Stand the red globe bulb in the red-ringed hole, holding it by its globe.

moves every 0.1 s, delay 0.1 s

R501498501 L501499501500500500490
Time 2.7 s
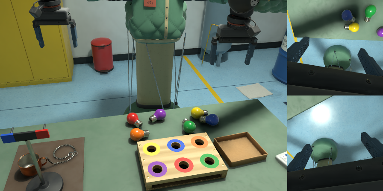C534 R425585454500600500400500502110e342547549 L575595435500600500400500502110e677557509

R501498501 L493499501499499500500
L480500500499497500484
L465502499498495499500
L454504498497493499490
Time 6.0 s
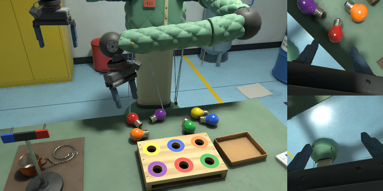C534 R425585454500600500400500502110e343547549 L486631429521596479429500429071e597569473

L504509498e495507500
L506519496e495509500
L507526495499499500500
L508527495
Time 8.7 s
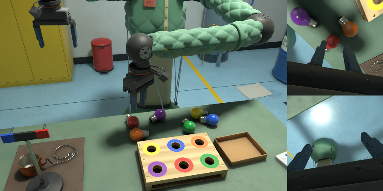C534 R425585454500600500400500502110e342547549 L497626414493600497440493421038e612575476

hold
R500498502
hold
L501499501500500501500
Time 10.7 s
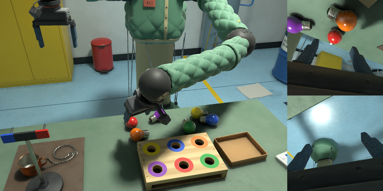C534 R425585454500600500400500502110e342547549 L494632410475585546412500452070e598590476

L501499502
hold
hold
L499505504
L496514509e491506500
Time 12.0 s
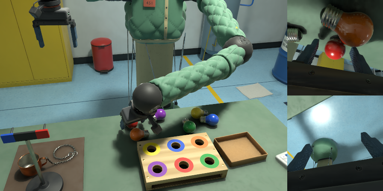C534 R425585454500600500400500502110e342547549 L490648419476585547411500454070e598599478

L501499502500500500469
hold
hold
hold
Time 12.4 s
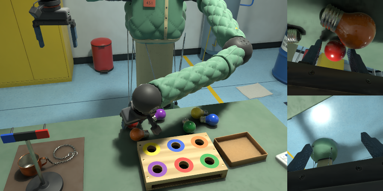C534 R425585454500600500400500502110e342547549 L489649420476585547411500454047e598599478

hold
hold
L501487500499500499494
L503475499497500498500
L506463494492500496500e499474493
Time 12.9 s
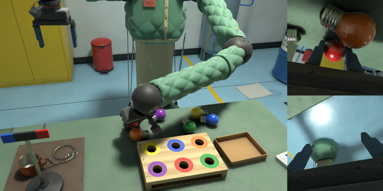C534 R425585454500600500400500502110e342547549 L489647419476585547411500454044e598598478

R501498502 L511459489486500493500
L515460483483500491500
L519466478483500491500
L521471473483500491500
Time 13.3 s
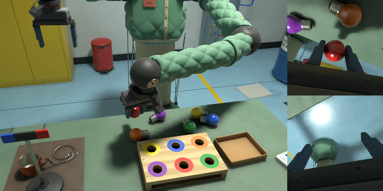C534 R425585455500600500400500502110e342547549 L493632415484594531411500454044e603585475

L524476470482500490500
L526482469483500490500e499474497
L529484466482500490500
L529488466483500491500
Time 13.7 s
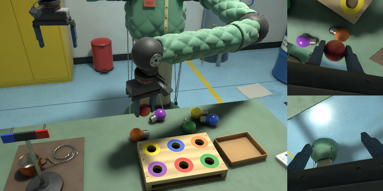C534 R425585454500600500400500502110e342547549 L502622401497600506411500454044e606573474

L529492466483500491500
L529495466482500491500
L528498466482500490500e497492499
L527502467482500490500e496493499
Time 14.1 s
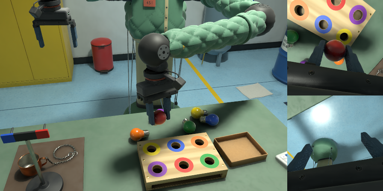C534 R425585455500600500400500502110e342547549 L514619386510598481411500454044e610566474

L525504470482500491500e495497498
L524507473482500491500
L521509476482500490500
L517512480483501491500
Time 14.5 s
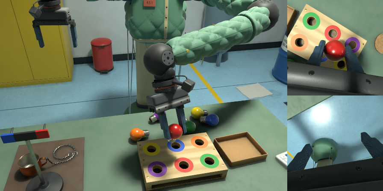C534 R424585455500600500400500502110e342547549 L523621374521589460411500454044e612562475

L512512485485501492500
L510512490488500494500
L506510494493500496500
L503505498497500498500
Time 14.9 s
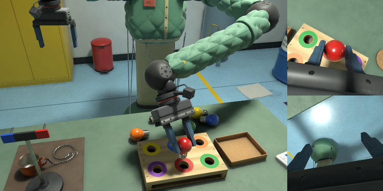C534 R425585455500600500400500502110e342547549 L530626365532573439411500454044e612564475

hold
hold
hold
L502504500500500501500e491506498
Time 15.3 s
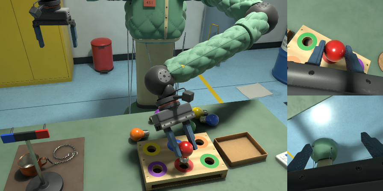C534 R425585455500600500400500502110e342547549 L530628364533570437411501454044e612565475

L503510500e492509499
L502512500e491512499
L501511501e489511498
L501513501
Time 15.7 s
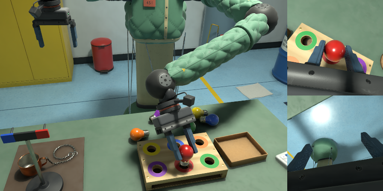C534 R424585455500600500400500502110e342547549 L531631364532571437411500454044e612567475

L501512501
L501510501
L501508502
L501505502
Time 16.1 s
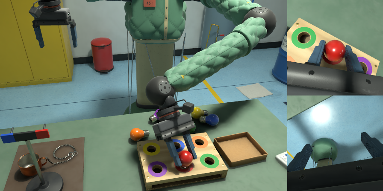C534 R425585455500600500400500502110e342547549 L531637363533571437411500454044e611570475

L501502501
L501501501
hold
hold
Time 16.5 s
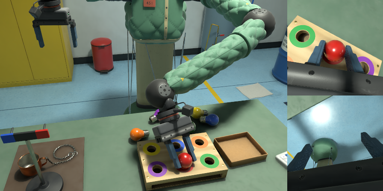C534 R425585455500600500400500502110e342547549 L531639363532570437411500454044e611571475

L501499502500500500527
hold
hold
hold
L501498501
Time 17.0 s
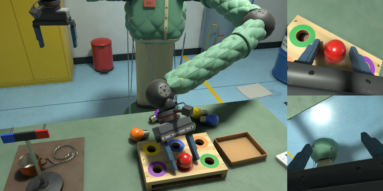C534 R425585454500600500400500502110e342547549 L531639363532570437411500454067e611571475

hold
L499492504
L497480509
L494466513e496486498
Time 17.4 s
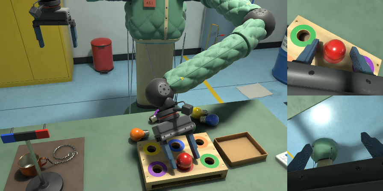C534 R425585454500600500400500502110e342547549 L530638364533570437411500454071e611571475

L493455516e497479498
L493448516e497477498
L494447515e497479499
L495449512e497480500
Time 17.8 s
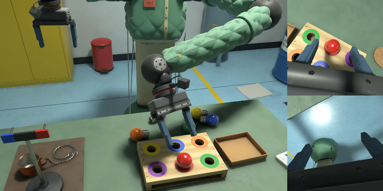C534 R424585455500600500400500502110e342547549 L527619371532570437411500454071e614561475

L497458510e493484498
L498473507
L499485503
hold
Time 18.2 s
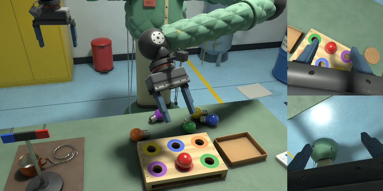C534 R425585455500600500400500502110e342547549 L526604374532570437411500454071e615552476

hold
hold
hold
hold
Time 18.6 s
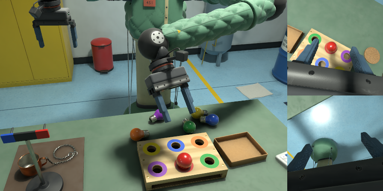C534 R425585454500600500400500502110e342547549 L526604374532571437411500454071e615552476

hold
L501499501
hold
hold
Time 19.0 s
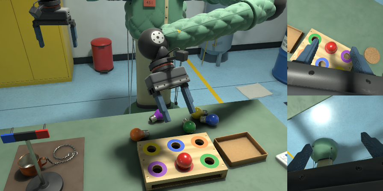C534 R425585455500600500400500502110e342547549 L526604374532570437411500454071e615552476

hold
hold
hold
hold
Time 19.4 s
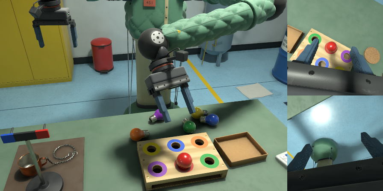C534 R425585455500600500400500502110e342547549 L526604374532570437411500454071e615552476

done
